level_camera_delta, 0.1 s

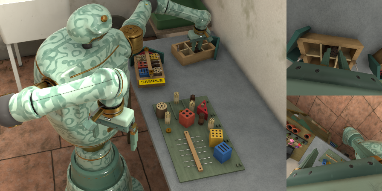R -97 806 712, 0 100 1, -91 -1 41, 110. L 268 1182 1699, -6 98 16, -95 0 -31, 24. Base. Camera 1262, -1 67 74, 100 2 0

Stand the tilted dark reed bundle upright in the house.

R500500500 L500499503485507496496 B500500500
